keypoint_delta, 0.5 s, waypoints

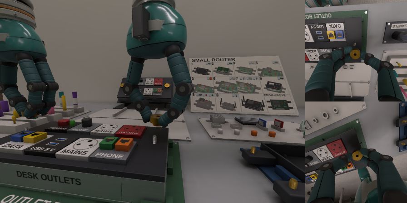R 6 50 191, 3 100 -2, 90 -3 -44, 16, tips 0 -16 145, 12 17 146, -12 16 146. L -233 50 231, 4 100 -1, -97 4 24, 16, tips 0 17 145, 12 -17 146, -12 -16 146. Base. Camera 134, 0 16 99, 100 0 0

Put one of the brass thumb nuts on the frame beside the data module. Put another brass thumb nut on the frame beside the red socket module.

R495509487513499492487499507t500511496i500491497m500492497 L500508487515500495486501503t500489496i500508497m500508497 B501500500
